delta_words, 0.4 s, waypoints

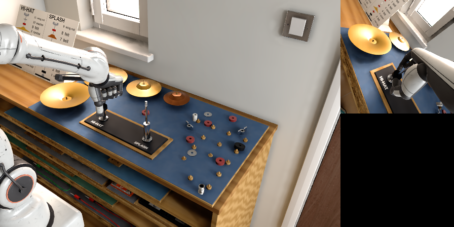R -237 680 989, 1 100 3, 0 -3 100, 17, tips 24 39 154, 25 92 156, 9 64 89, -14 60 80, -31 59 73. Base. Camera 752, 1 58 82, 100 -2 0

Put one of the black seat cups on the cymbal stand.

R right 2 up 3 open 1t500498500i500501500m500499500r500499500l501500501
